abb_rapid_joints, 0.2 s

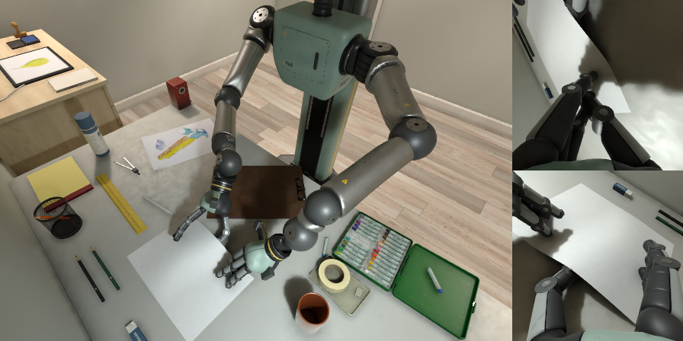R joints 54 -7 -55 59 -13 -50 121, 766 183 21, 74 33 -58, 56 -78 28, 86, tips 0 -24 144, 23 74 147, 0 80 145, -23 74 146. L joints 87 47 -99 65 -40 15 75, 768 314 15, 50 -40 -76, -59 48 -65, 0, tips 0 -25 141, 23 -9 155, 0 -38 158, -23 -10 156. Torso joints 549. Camera 941 553 722, -49 -48 -73, -70 72 0
T_ROB_R: MoveAbsJ [53.9,-7.3,-54.5,59.3,-12.7,-49.8,120.9], vmax, fine, tool0;
T_ROB_R: g_MoveTo 85.9;
T_ROB_R: Set_thumb [0.0,-23.9,143.9];
T_ROB_R: Set_index [23.0,74.0,146.8];
T_ROB_R: Set_middle [0.0,79.7,144.7];
T_ROB_R: Set_ring [-23.0,73.9,145.9];
T_ROB_L: MoveAbsJ [87.1,47.5,-98.7,64.8,-40.4,15.5,75.3], vmax, fine, tool0;
T_ROB_L: g_MoveTo 0.0;
T_ROB_L: Set_thumb [0.0,-24.6,140.8];
T_ROB_L: Set_index [23.0,-8.6,154.9];
T_ROB_L: Set_middle [0.0,-38.1,157.7];
T_ROB_L: Set_ring [-23.0,-9.6,155.9];
Set_torso [548.6];

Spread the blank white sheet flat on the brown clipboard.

T_ROB_R: MoveAbsJ [59.5,-8.3,-60.7,55.8,-16.6,-51.6,113.9], vmax, fine, tool0;
T_ROB_R: g_MoveTo 81.1;
T_ROB_R: Set_thumb [0.0,-18.8,138.8];
T_ROB_R: Set_index [23.0,74.3,146.6];
T_ROB_R: Set_middle [0.0,79.5,144.6];
T_ROB_R: Set_ring [-23.0,74.0,146.4];
T_ROB_L: MoveAbsJ [87.0,47.2,-98.8,64.4,-40.7,15.7,75.3], vmax, fine, tool0;
T_ROB_L: Set_thumb [0.0,-34.7,133.5];
T_ROB_L: Set_index [23.0,-6.2,154.7];
T_ROB_L: Set_middle [0.0,-12.1,156.6];
T_ROB_L: Set_ring [-23.0,-6.5,155.2];
